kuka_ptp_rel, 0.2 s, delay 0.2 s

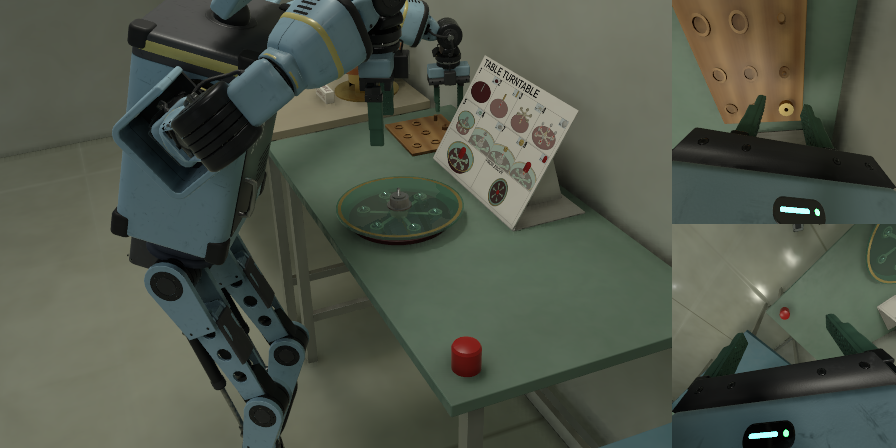R joints 145 57 -93 103 -63 112 -129, 397 -318 463, 0 0 -100, 0 100 0, 110. L joints 107 73 -113 63 -78 69 88, 439 649 91, 1 -1 -100, 98 19 1, 50. Torso joints 476. Base. Camera 574 -1496 976, -19 84 -50, 98 18 -7

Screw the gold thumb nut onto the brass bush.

L: PTP_REL {A1 -0.85, A2 -1.35, A3 -0.13, A4 -0.17, A5 0.09, A6 -0.83, A7 3.58}
